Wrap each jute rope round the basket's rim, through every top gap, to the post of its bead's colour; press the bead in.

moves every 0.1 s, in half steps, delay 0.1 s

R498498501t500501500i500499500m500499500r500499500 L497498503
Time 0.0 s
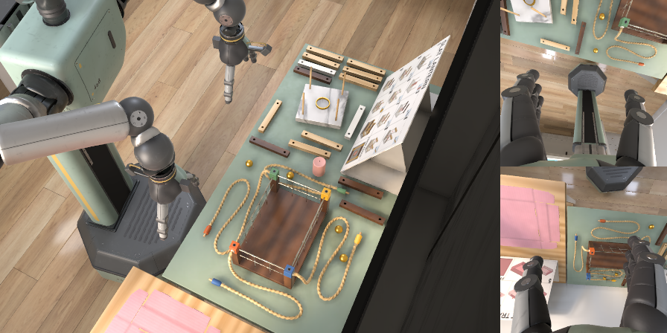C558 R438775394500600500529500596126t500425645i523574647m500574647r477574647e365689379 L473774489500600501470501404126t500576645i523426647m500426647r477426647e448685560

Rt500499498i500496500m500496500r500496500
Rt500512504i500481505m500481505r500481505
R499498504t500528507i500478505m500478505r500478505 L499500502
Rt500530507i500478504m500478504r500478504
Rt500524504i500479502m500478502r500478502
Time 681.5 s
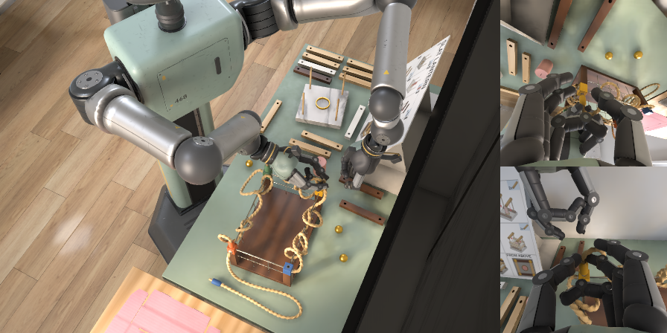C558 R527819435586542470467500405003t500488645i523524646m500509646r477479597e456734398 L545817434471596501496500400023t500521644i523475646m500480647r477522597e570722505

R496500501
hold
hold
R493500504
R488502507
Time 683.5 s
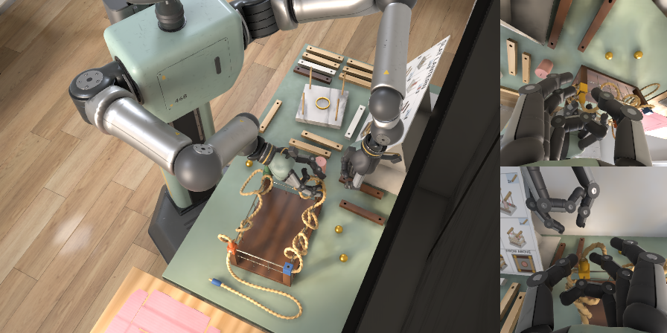C558 R525821435586542470467500405016t500483644i523549647m500516647r477479597e455738397 L545817434471596501496500400023t500521644i523475646m500480647r477522597e570722505

hold
R498496506512510516500e484548477 L499502502
R500492506523518531500e487548480 L501504504
R500488500528524541500e506484508 L503506505
R503484503530526543500e517420530 L502506507
R503486503533530546500e510410530 L502506507
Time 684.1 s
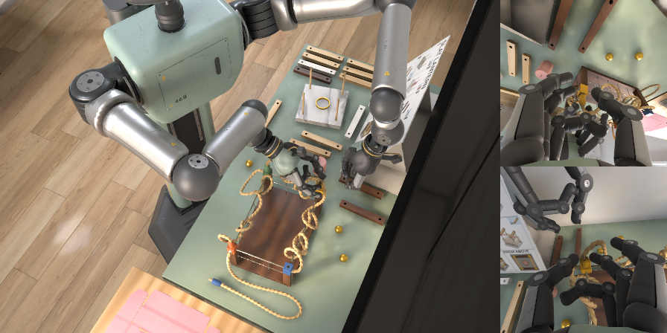C558 R525821436573561469457506410015t500483644i523549647m500516647r477479597e454741396 L546818435471596501496500400023t500521644i523475646m500480647r477522597e570723505

R501490502533528546500e504430524 L500504506
R502492501533528546500e505458520 L499502502
R502496499535528547500e508482517
R503496497535528547500e516490525
R503498497534526549500e524486540 L499498502
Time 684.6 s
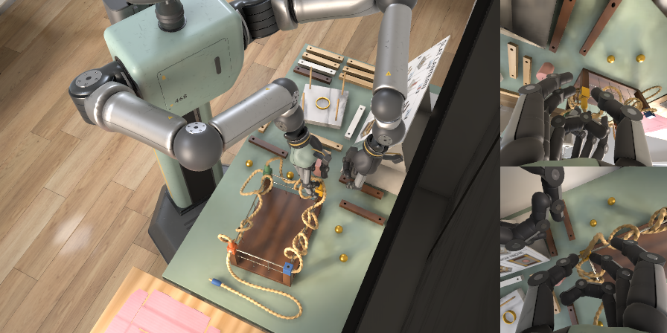C558 R526819436531593479431506427015t500483644i523549647m500516647r477479597e457725402 L547819436471596501496500400023t500521644i523475646m500480647r477522597e570724505

R502498501527520537500e522486539
R499496502514510516500
hold
hold
hold
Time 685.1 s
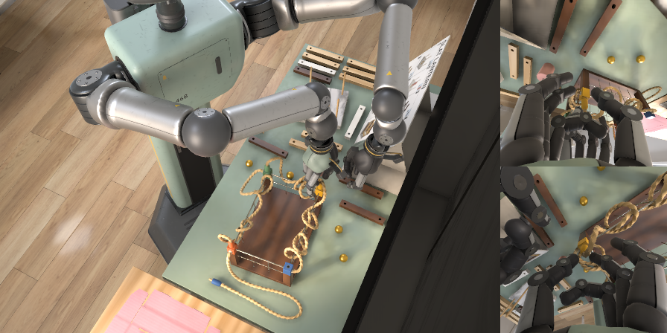C558 R527819436504600495421500439015t500483644i523549647m500516647r477479597e460723409 L547819436471596501496500400023t500521644i523475646m500480647r477522597e570724506

hold
hold
R498500501
hold
hold
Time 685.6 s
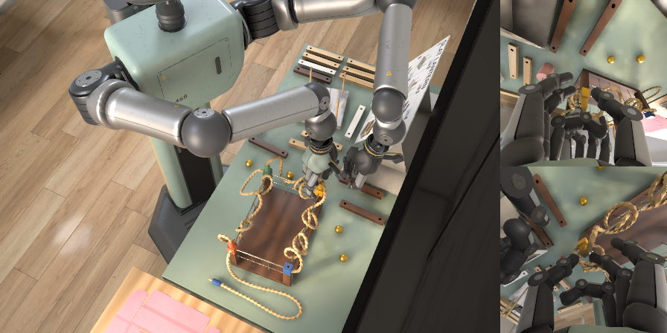C558 R527819436504600495421500439015t500483644i523549647m500516647r477479597e460723409 L547819436471596501496500400023t500521644i523475646m500480647r477522597e570724506

hold
Rt500507501m500488498
hold
Rm500490498
Rt500503500 L498498501
hold
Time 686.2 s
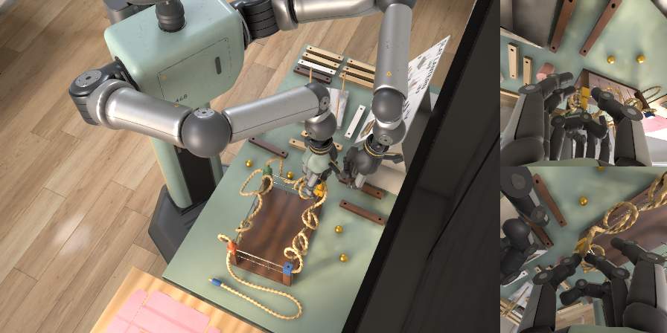C558 R526819436504600495421500439002t500488646i523549647m500508646r477479597e460723409 L547819436471596501496500400023t500521644i523475646m500480647r477522597e570724506

Rm500496498
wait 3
R498506499
R498514499
R498516501
R498520501t500502499m500494498
